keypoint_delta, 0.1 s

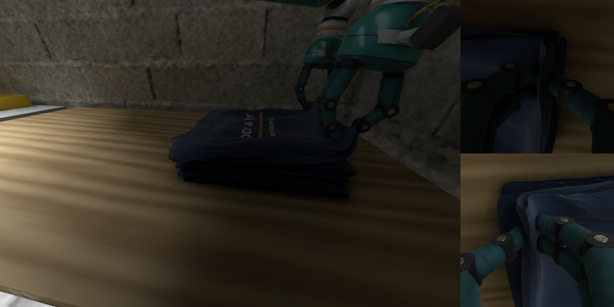R 175 83 236, -13 99 2, -98 -13 16, 4, tips 0 -17 144, 12 5 146, -12 5 146. L 220 79 445, -7 100 2, 98 7 -17, 4, tips 0 16 145, 12 -5 146, -12 -4 146. Base. Head 45 28. Camera 199, 0 47 88, 100 0 0

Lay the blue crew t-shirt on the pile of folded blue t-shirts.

R502510499498499501507501499t500521490i500484491m500482491 L504511500496500501504500499t500476489i500518491m500517491 B500500500 E500500
